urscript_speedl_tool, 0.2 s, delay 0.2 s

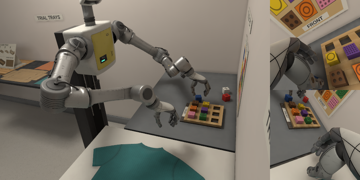R 83 616 786, -2 100 1, 96 1 27, 38, tips 14 24 134, 25 78 136, 7 78 136, -11 79 131. L 343 659 1109, 2 100 -1, -98 2 18, 49, tips 13 -18 134, 25 -83 136, 6 -84 135, -11 -84 131. Base. Camera 1528, -5 47 88, 99 11 0

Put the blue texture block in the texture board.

speedl(in_tool([0.002, 0.001, -0.001, 0.00, 0.00, 0.00]), a=5) # right
rq_move(161) # right
set_thumb([0.000, 0.000, 0.000]) # right
set_index([0.000, 0.000, 0.000]) # right
set_middle([0.000, 0.000, 0.000]) # right
set_ring([0.000, 0.000, 0.000]) # right
speedl(in_tool([-0.064, 0.003, 0.086, 0.01, 0.02, -0.09]), a=5) # left
rq_move(135) # left
set_thumb([0.000, 0.000, 0.000]) # left
set_index([0.000, 0.000, 0.000]) # left
set_middle([0.000, 0.000, 0.000]) # left
set_ring([0.000, 0.000, 0.000]) # left
set_base([0.000, 0.000, 0.00])
